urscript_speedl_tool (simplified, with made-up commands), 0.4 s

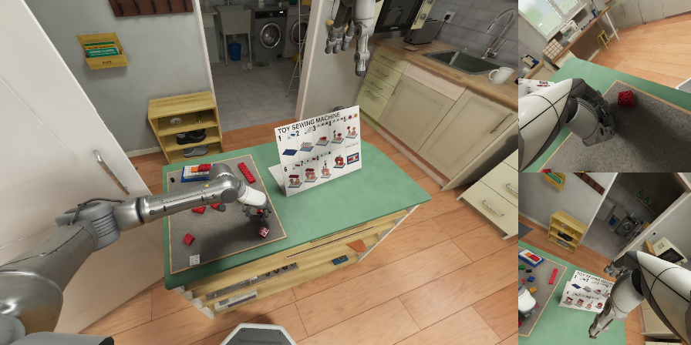R 168 146 442, 0 100 0, -11 0 99, 104, tips 9 -10 133, 25 112 135, 6 113 135, -11 113 131. L -11 696 402, 0 100 0, -100 0 4, 26, tips 15 -29 133, 26 -71 136, 7 -72 135, -11 -44 67. Base. Camera 735, 0 74 67, 100 0 0

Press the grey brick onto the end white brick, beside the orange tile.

right: speedl(in_tool([0.001, 0.000, 0.000, 0.00, 0.00, 0.00]), a=5)
right: rq_move(0)
right: set_thumb([0.000, 0.000, 0.000])
right: set_index([0.000, 0.000, 0.000])
right: set_middle([0.000, 0.000, 0.000])
right: set_ring([0.000, 0.000, 0.000])
left: speedl(in_tool([-0.101, 0.142, -0.081, 0.01, 0.01, -0.75]), a=5)
left: rq_move(226)
left: set_thumb([0.000, 0.000, 0.000])
left: set_index([0.000, 0.000, 0.000])
left: set_middle([0.000, 0.000, 0.000])
left: set_ring([0.000, -0.003, -0.009])
set_base([0.000, 0.000, 0.000])
